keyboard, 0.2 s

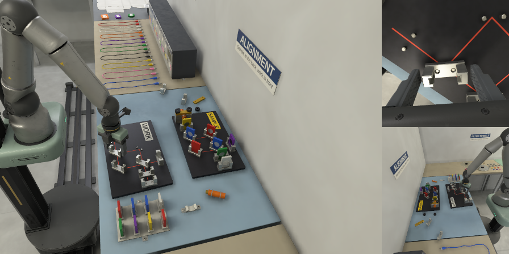R -253 827 752, 0 100 0, 90 0 -44, 70. Base. Camera 869, 4 67 74, 100 -7 0

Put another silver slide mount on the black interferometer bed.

> d2 r19 w3
